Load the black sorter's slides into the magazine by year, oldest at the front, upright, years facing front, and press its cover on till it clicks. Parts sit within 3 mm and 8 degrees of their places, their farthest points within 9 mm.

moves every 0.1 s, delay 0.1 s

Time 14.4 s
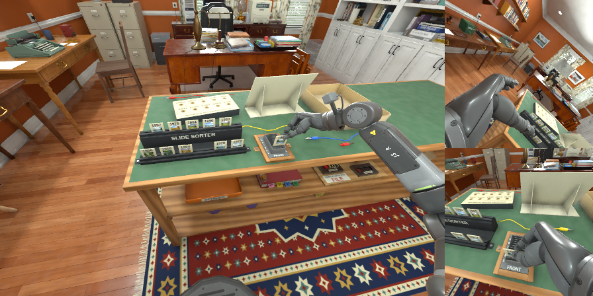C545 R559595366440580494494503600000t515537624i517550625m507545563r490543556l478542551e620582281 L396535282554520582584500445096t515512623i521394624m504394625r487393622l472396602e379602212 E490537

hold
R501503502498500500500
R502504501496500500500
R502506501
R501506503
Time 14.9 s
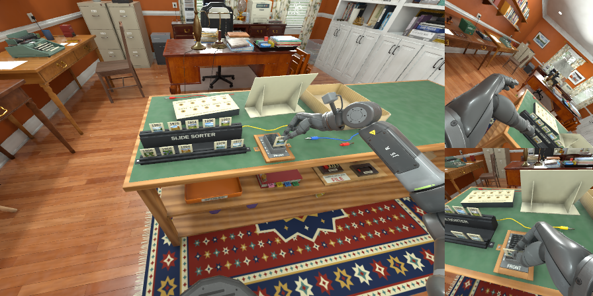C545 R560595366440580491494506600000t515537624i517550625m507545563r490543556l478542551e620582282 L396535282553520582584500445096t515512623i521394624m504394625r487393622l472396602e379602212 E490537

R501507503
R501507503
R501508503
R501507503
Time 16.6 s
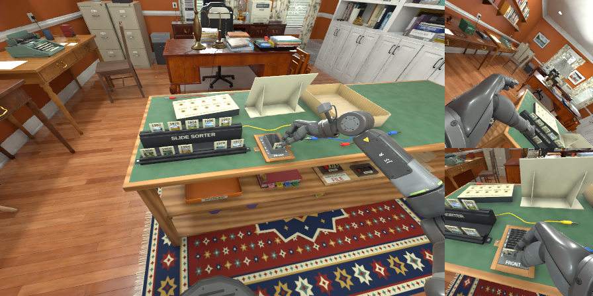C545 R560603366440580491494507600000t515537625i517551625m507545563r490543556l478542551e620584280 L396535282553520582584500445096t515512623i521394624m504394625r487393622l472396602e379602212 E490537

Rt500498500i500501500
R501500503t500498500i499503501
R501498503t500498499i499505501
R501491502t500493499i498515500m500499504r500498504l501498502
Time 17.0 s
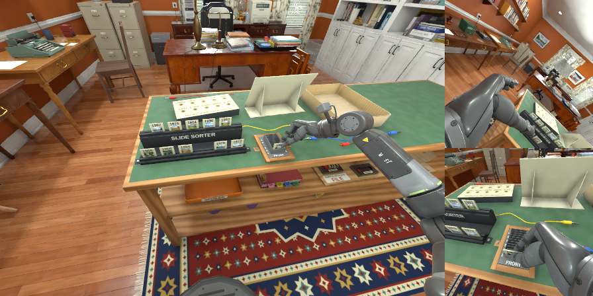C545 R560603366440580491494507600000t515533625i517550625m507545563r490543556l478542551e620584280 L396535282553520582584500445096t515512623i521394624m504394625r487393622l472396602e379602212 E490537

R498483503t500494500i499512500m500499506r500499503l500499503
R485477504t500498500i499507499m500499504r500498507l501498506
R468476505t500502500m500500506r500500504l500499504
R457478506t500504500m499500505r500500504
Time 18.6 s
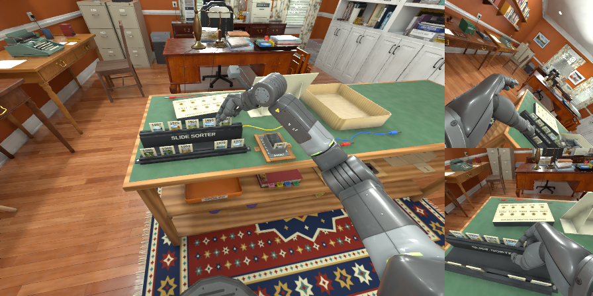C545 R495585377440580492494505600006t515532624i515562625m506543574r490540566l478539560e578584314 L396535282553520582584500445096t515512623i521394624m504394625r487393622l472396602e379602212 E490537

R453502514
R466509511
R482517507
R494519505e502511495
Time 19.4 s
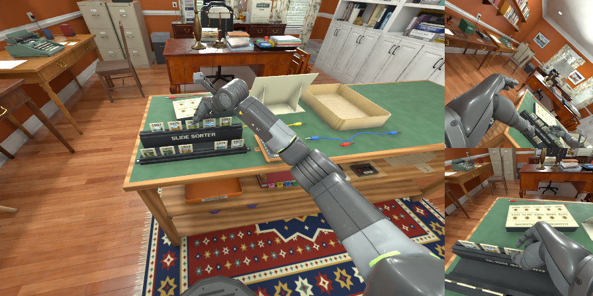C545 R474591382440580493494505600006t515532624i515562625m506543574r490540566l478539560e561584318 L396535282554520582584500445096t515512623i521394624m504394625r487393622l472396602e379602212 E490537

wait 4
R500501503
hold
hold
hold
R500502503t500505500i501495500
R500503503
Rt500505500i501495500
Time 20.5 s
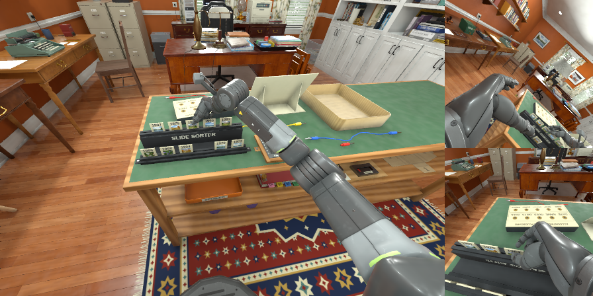C545 R475591382440580493494504600004t515533625i516561626m506543574r490540566l478539560e561584318 L396535282554520582584500445096t515512623i521394624m504394625r487393622l472396602e380602212 E490537

Rt500505500i500495500
Rt500505500i500495500
Rt500505500i501495500
Rt500503499i501496499
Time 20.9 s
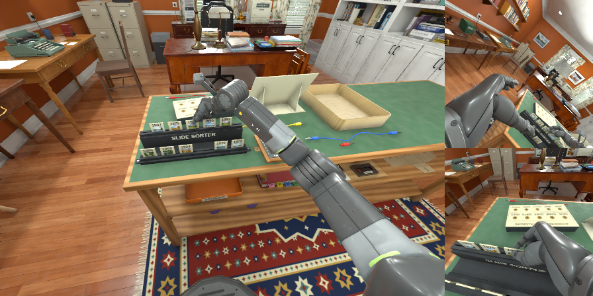C545 R474592382440580493494504600000t515539625i516555626m506543574r490540566l478539560e561584318 L396535282554520582584500445096t515512623i521394624m504394625r487393622l472396602e380602212 E490537

Rt500507497i501492497m500500498r500500498l501500498
R500501503t500509496i501491496m500500497r500500497
R500499503t501510497i501491497m500500497r500500497l501500497
R500491503t501510497m500500497r500500497
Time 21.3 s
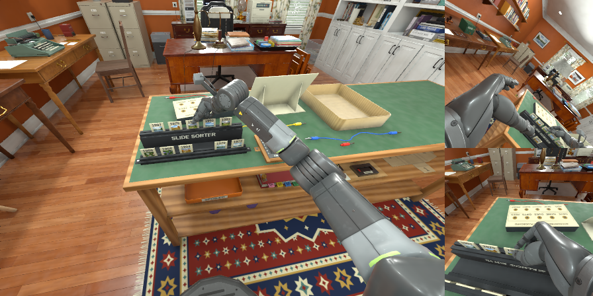C545 R475592382440580493494504600000t515540624i516553626m506543573r490540564l479540558e561584318 L396535282554520582584500445096t515512623i521394624m504394625r487393622l472396602e380602212 E490537

R502483501i502490497m500500497r500500497l501500498
R510482492m500500497r500500497l500500498
R521486484
R536495485m500500497r500501497l500500498
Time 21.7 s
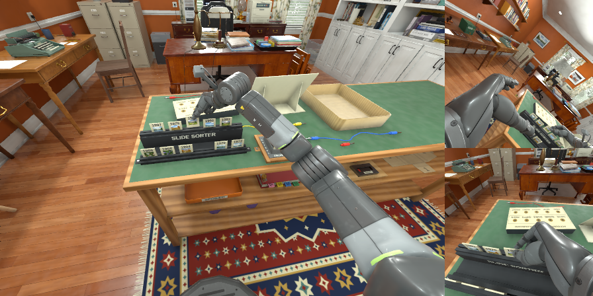C545 R476586381440580493494504600000t515540624i517553626m506544569r490540561l479540555e562582318 L396535282554520582584500445096t515512623i521394624m504394625r487393622l472396602e380602212 E490537

R547501490e547509486
R553506494m500500497r500501498l500501498e549509482
R553506496e549506480
R553505497t502509497m500501498r500501498l500501498
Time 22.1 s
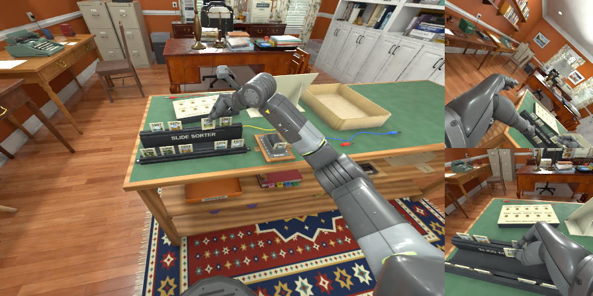C545 R494585375440580493495504600000t515540624i517553626m506544566r490541558l479540553e578585314 L396535282554520582584500445096t515512623i521394624m504394625r487393622l472396602e379602212 E490537

R552505497
R553505497
R553505497m500501499r499502499l500501499
R553505496
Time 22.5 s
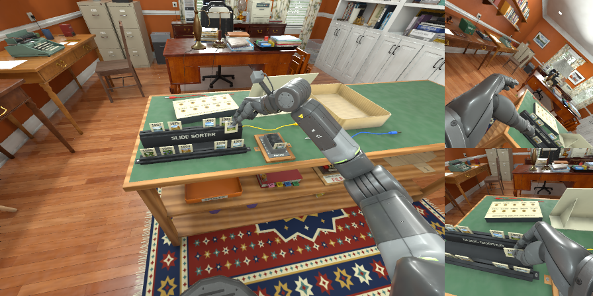C545 R515586373440580493495504600000t516540624i517553626m506545564r490542556l478541551e594585306 L396535282554520582584500445096t515512623i521394624m504394625r487393622l472396602e379602212 E490537

R553505497
R553505497e540492465
R552505497e537491464
R553505497
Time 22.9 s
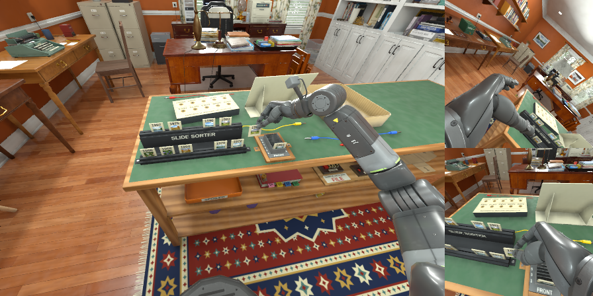C545 R537588371440580493494504600000t516540624i517553626m506545563r490543555l478542550e608584295 L396535282554520582584500445096t515512623i521394624m504394625r487393622l472396602e379602212 E490537

R550506498
R537510499
R522515501
R510516502
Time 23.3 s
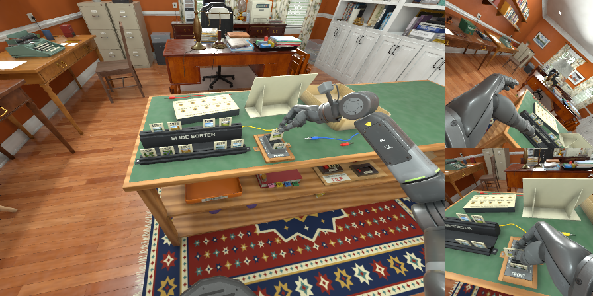C545 R557590369440580493494504600000t516540624i517553626m506545563r490543555l478542550e617581286 L396535282554520582584500445096t515512623i521394624m504394625r487393622l472396602e379602212 E490537

R503513503
R501508503
L499500502
hold
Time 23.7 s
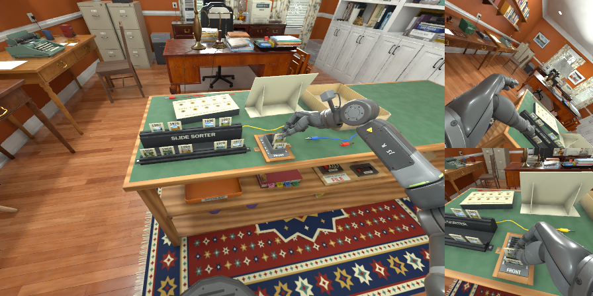C545 R559595368440580493494504600000t516540624i517553626m506545563r490543555l478542550e619582284 L396535282554520582584500445096t515512623i521394624m504394625r487393622l472396602e379602212 E490537

hold
hold
R501502501501502500500
R502503499502504500500
R502503498503504500500
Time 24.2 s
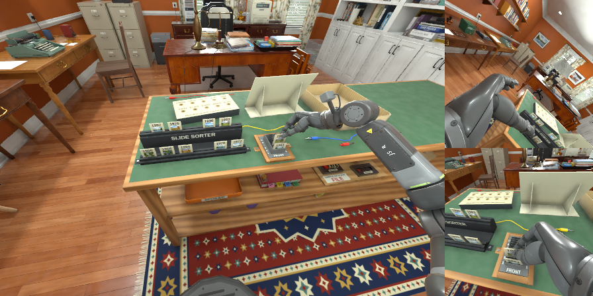C545 R559595368440580495496504600000t516540624i517553626m506545563r490543555l478542550e619582283 L396535282553520582584500445096t515512623i521394624m504394625r487393622l472396602e379602212 E490537

R502502499503504500500
R501504501
R501506502
R501508503
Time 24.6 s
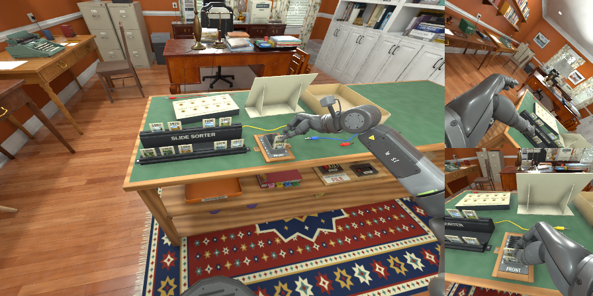C545 R559596367440580500500501600000t516540624i517553626m506545563r490543555l478542550e621581280 L396535282553520582584500445096t515512623i521394624m504394625r487393622l472396602e379602212 E490537

R501508503
R501507503
R501507503
R501506503
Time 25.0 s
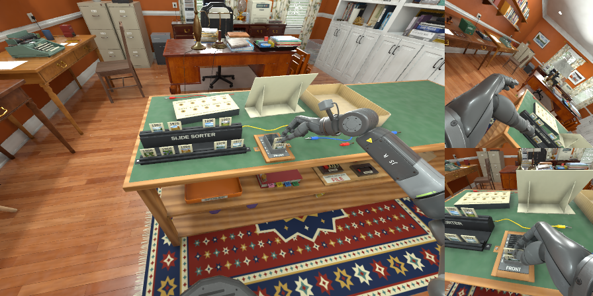C545 R559599367440580499500501600000t516540624i517553626m506545563r490543555l478542550e621582279 L396535282554520582584500445096t515512623i521394624m504394625r487393622l472396602e379602212 E490537

hold
hold
hold
Rt502506498i501494498
R501502503t500501500i500498500
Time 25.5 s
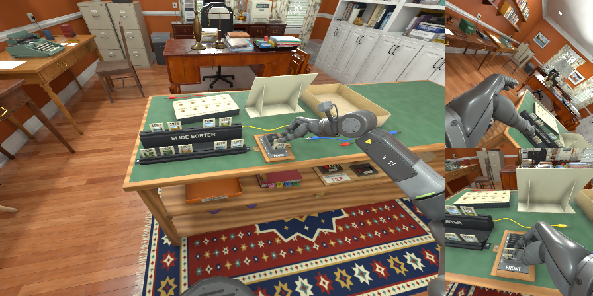C545 R559600367440580499500501600000t516540624i517553626m506545563r490543555l478542550e621582279 L396535282553520582584500445096t515512623i521394624m504394625r487393622l472396602e379602212 E490537

Rt500499500i500501500
Rt500499500i500501500
R501500503t500498500i500502500
R500498503t500498500i500503500
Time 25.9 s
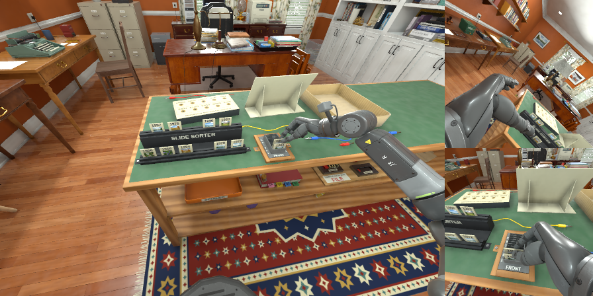C545 R559600367440580499500501600000t516538625i517555626m506545563r490543555l478542550e621582279 L396535282553520582584500445096t515512623i521394624m504394625r487393622l472396602e379602212 E490537

R495493503t500494500i499507500m500500502r500499502l500499501
R487490502i499506499m500498507r501496504l501498505
R471494500m500499504r500499505l501499504
R457499498i499501500m500498505r500499503l500500504
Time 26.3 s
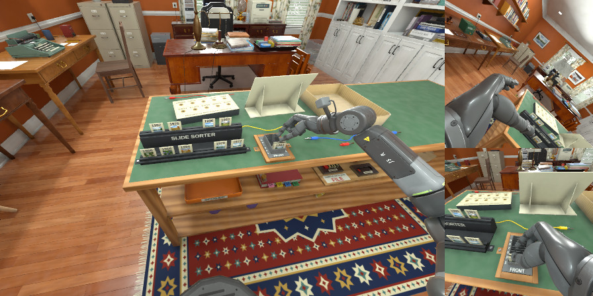C545 R555596367440580500500500600005t515533625i516561625m506544567r490541559l478540554e621582280 L396535282553520582584500445096t515512623i521394624m504394625r487393622l472396602e379602212 E490537

R448502498499500500500m500499504r500501504l501499504
R446502498m500499504r500500504
R447502498l501499503
R448502497500499500500m500500502r500500502
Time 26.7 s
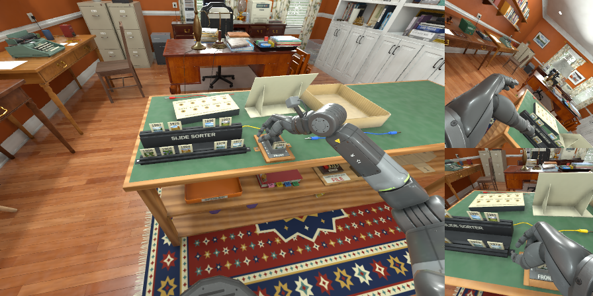C545 R534596365441580499500501600005t515532625i516561626m506543572r490541564l479539558e613587289 L396535282553520582584500445096t515512623i521394624m504394625r487393622l472396602e379602212 E490537

R447501497m500501502
R447501498r500499501
R446502498r500499501e469511518
R446502498499500501500e466510518
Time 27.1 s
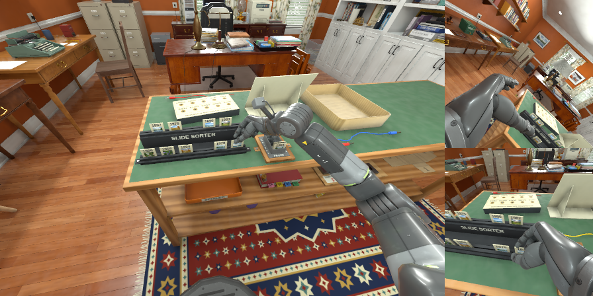C545 R512596363441581498499501600006t515532625i516561626m506543574r490540565l479539559e600592298 L396535282553520582584500445096t515512623i521394624m504394625r487393622l472396602e379602212 E490537

R446502498e465507517
R447501498e464504516
R447502497500499500500e462503514
R446502497e460502513
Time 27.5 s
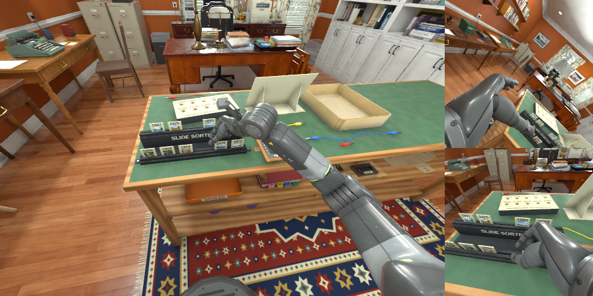C545 R489596361440580497499502600006t515532625i516561626m506544574r490540566l479539559e583596306 L396535282553520582584500445096t515512623i521394624m504394625r487393622l472396602e379602212 E490537

R446501497e459500512
R447502497e459498510
R447502497499499500500e458496508
R451503497e465491507
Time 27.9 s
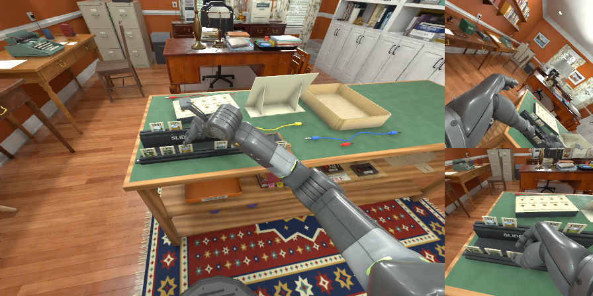C545 R467597358440580497498502600006t515532625i516561626m506544574r490540566l479539559e564596312 L396535282553520582584500445096t515512623i521394624m504394625r487393622l472396602e379602212 E490537

R464510498e481490506
R480517500e497493504
R493519502e506497502
R498514502e508498501
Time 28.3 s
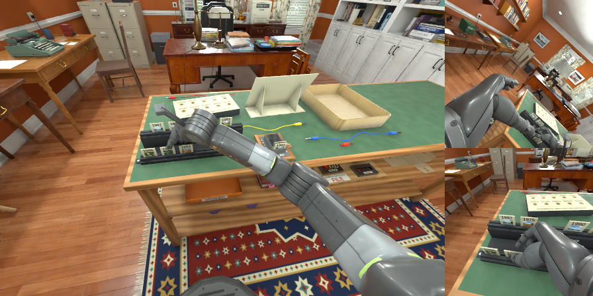C545 R454601357441580496497503600006t515532625i516561626m506544574r490540566l479539559e554592314 L396535282554520582584500445096t515512623i521394624m504394625r487393622l472396602e380602212 E490537

R500508502e507499501
R500504502e505500500
Re504500500
hold
Rt499504500i500496500
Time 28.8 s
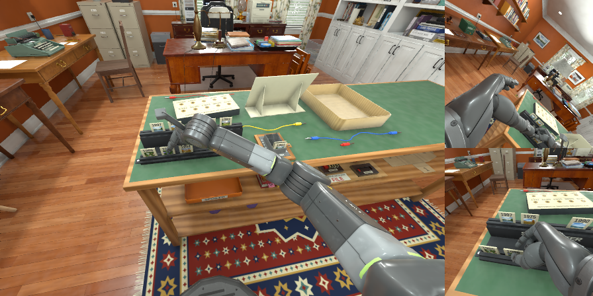C545 R454603357440580496497503600006t515532625i516561626m506544574r490540566l479539559e555591315 L396535282554520582584500445096t515512623i521394624m504394625r487393622l472396602e380602212 E490537

R500502502t500506500i501494500
R500503502t500506500i501493500
Rt500506499i501493499
Rt500506499
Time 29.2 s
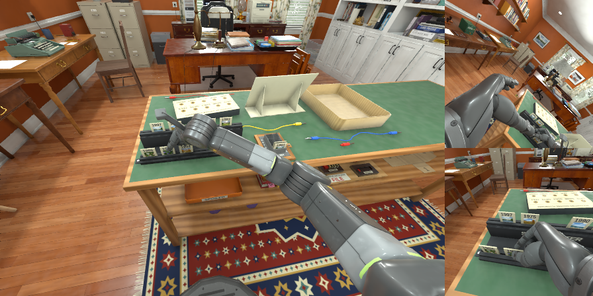C545 R454604357440580496497503600000t515538625i516555626m506544574r490540566l479539559e555592315 L396535282554520582584500445096t515512623i521394624m504394625r487393622l472396602e379602212 E490537

Rt500504499i500496499
Rt500508497i501492497m500500497r500501498l500500498
Rt501508497i502490496r500500497l501500497
Rt501509497i502490497m500500497r500500497
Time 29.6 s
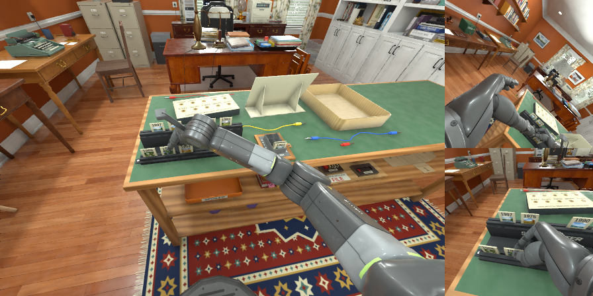C545 R454604357440580496497503600000t515540624i516553626m506544573r490541565l479539558e555592315 L396535282554520582584500445096t515512623i521394624m504394625r487393622l472396602e379602212 E490537

R500501502m500500497r500500497l501501497
R500498502m500500497r500500497
R500490501m500500497r500500497l500500498
R500481501m500500497r500500497l500500498
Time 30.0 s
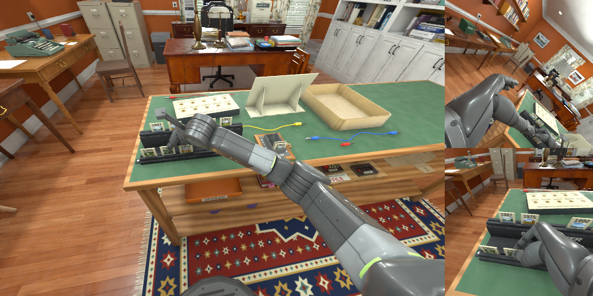C545 R454603357440580496497503600000t515539624i517553626m506544569r490540561l479540555e555591315 L396535282554520582584500445096t515512623i521394624m504394625r487393622l472396602e379602212 E490537

R502472502
R507469503m500500497r500501498l500501498
R524477505
R541490507
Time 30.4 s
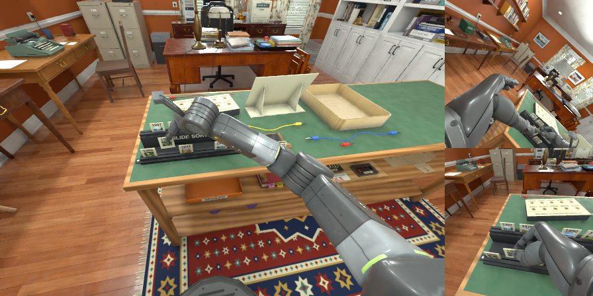C545 R456591357440580496497503600000t515539624i517553626m506544565r490541558l479540552e555586317 L396535282554520582584500445096t515512623i521394624m504394625r487393622l472396602e380602212 E490537

R551498509m500501498r499501499l500501499e546503494
R553500509e548503490
R554502508e550501487
R554501508t502510497r500501499e550498485
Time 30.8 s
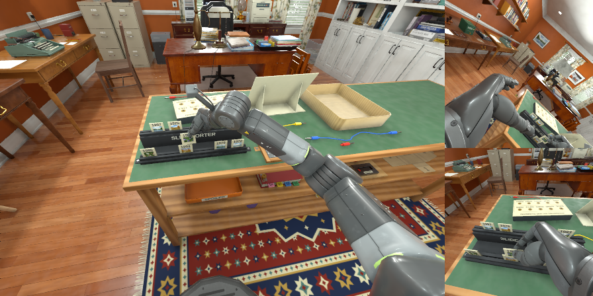C545 R477589360440580496497503600000t515539624i517553626m506545563r490542557l478541551e570586315 L396535282554520582584500445096t515512623i521394624m504394625r487393622l472396602e379602212 E490537

R553502508
R554501509
R554502509
R554502509
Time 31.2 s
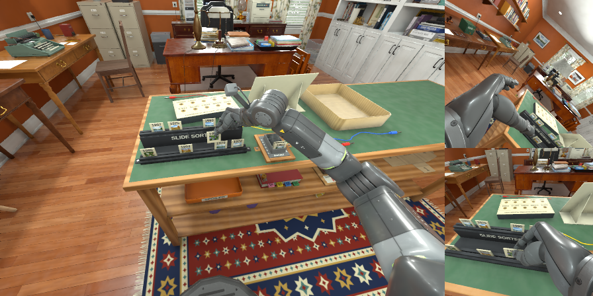C545 R499589363440580496497503600000t516540624i517553626m506545563r490542556l478542551e589585309 L396535282554520582584500445096t515512623i521394624m504394625r487393622l472396602e379602212 E490537

R555502509
R554501509
R553501508
R554501509
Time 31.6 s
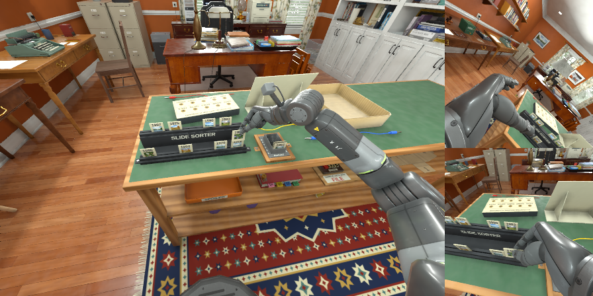C545 R522589366440580496497503600000t516540624i517553626m506545563r490542556l478542551e604582300 L396535282554520582584500445096t515512623i521394624m504394625r487393622l472396602e379602212 E490537

R555502509
R554501509
R554501509
R551502509
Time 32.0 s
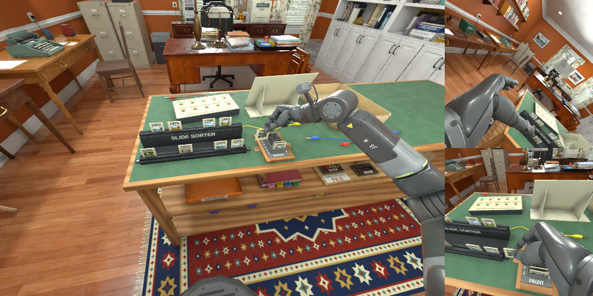C545 R544589368440580496497503600000t516540624i517553626m506545563r490542556l478542551e616578290 L396535282554520582584500445096t515512623i521394624m504394625r487393622l472396602e379602212 E490537

R540508508
R525513506
R512514504
R504513503
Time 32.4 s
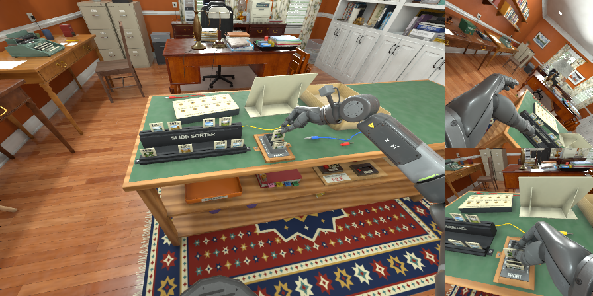C545 R558592370440580495497503600000t516540624i517553626m506545563r490542556l478542551e621575284 L396535282554520582584500445096t515512623i521394624m504394625r487393622l472396602e379602212 E490537

hold
hold
R501502503
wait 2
R501502501501501500500
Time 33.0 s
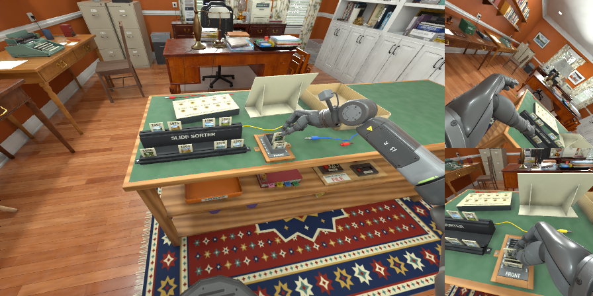C545 R559595370440580496497503600000t516540624i517553626m506545563r490542556l478542551e621576284 L396535282553520582584500445096t515512623i521394624m504394625r487393622l472396602e379602212 E490537

R501502499502502500500
R501502498503503501500
R501503499
R501505501501501500500
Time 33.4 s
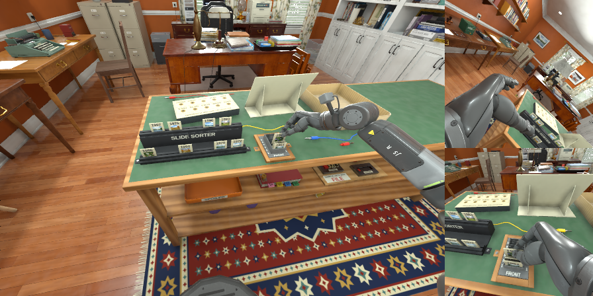C545 R559595369440580500500500600000t516540624i517553626m506545563r490542556l478542551e623575281 L396535282553520582584500445096t515512623i521394624m504394625r487393622l472396602e379602212 E490537

R501506503
R501507503
R501506503
R501506502
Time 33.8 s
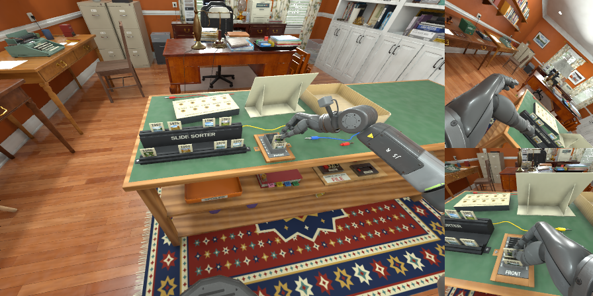C545 R559597369440580500500500600000t516540624i517553626m506545563r490542556l478542551e623575280 L396535282554520582584500445096t515512623i521394624m504394625r487393622l472396602e379602212 E490537

R501506502
R501506503
R501505503
R501504503
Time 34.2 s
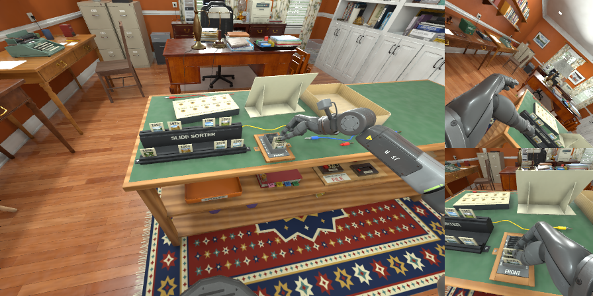C545 R559599369440580500500500600000t516540624i517553626m506545563r490542556l478542551e623576280 L396535282553520582584500445096t515512623i521394624m504394625r487393622l472396602e379602212 E490537

hold
hold
hold
hold
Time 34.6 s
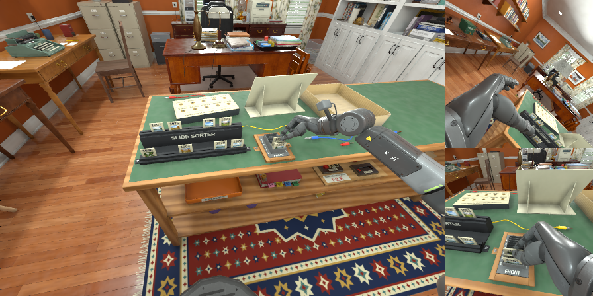C545 R559599369440580500500500600000t516540624i517553626m506545563r490542556l478542551e623576280 L396535282553520582584500445096t515512623i521394624m504394625r487393622l472396602e379602212 E490537

R500497502500501498500
R499492502500503496500
R498489502501505491500
R498490502501506487500
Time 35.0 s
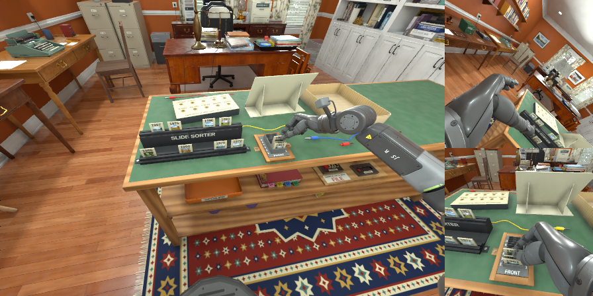C545 R559597369443582502502500600000t516540624i517553626m506545563r490542556l478542551e623575280 L396535282553520582584500445096t515512623i521394624m504394625r487393622l472396602e379602212 E490537

R498492505501505489500
R499496508501504494500t503509497r500501499
R500499507
hold
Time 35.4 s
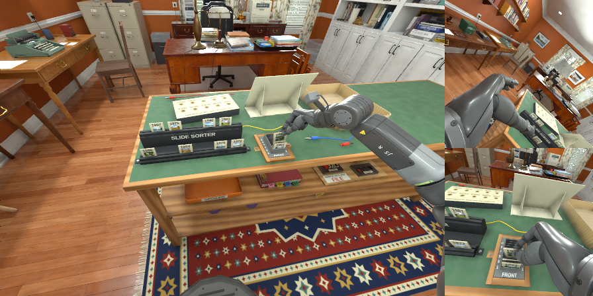C545 R559594370455589506509497600000t516539625i517553626m506545563r490543556l478542551e621575284 L396535282553520582584500445096t515512623i521394624m504394625r487393622l472396602e379602212 E490537

hold
hold
hold
R501502502500498501500
R502503502500496504500
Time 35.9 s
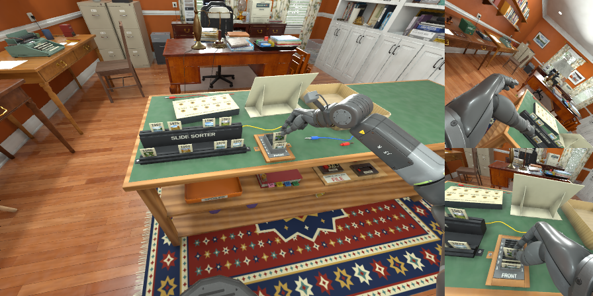C545 R559594370455589506508497600000t517539625i517553626m506545563r490543556l478542551e621575284 L396535282553520582584500445096t515512623i521394624m504394625r487393622l472396602e379602212 E490537

R503503501500495507500
R503503501501494508500
R503503500501494508500
R503503501501494508500
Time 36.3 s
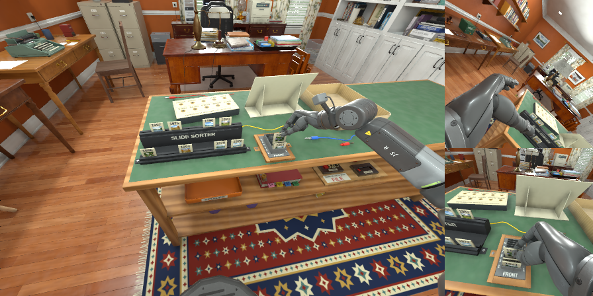C545 R559595369447584503501497600000t517539625i517553626m506545563r490543556l478542551e622575282 L396535282554520582584500445096t515512623i521394624m504394625r487393622l472396602e379602212 E490537

R502503502501496506500
R502505503
R501506502500500501500
R501506502
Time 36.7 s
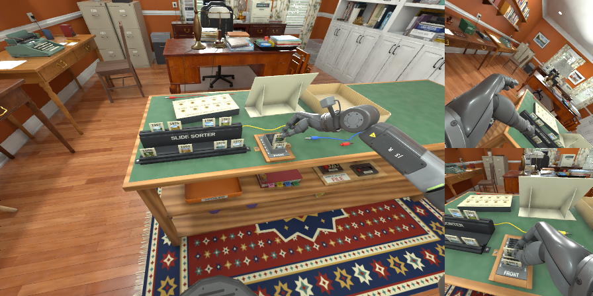C545 R560596369441581501496496600000t517539625i517553626m506545563r490543556l478542551e623575280 L396535282554520582584500445096t515512623i521394624m504394625r487393622l472396602e379602212 E490537

R500506503
R501507503
R501507503
R501506502t501509497
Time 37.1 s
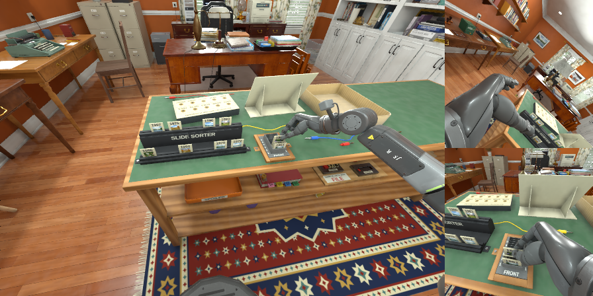C545 R560598369441581501496496600000t517539625i517553626m506545563r490543556l478542551e623575280 L396535282553520582584500445096t515512623i521394624m504394625r487393622l472396602e379602212 E490537

R500505503
hold
R501502503
hold
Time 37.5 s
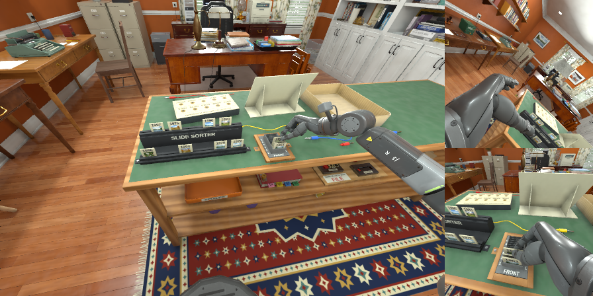C545 R559599369441581501496496600000t516539625i517553626m506545563r490543556l478542551e623576279 L396535282553520582584500445096t515512623i521394624m504394625r487393622l472396602e379602212 E490537

hold
Rt500504499i500495499
R501502503t501500500i500499500
Rt500499500i500501500
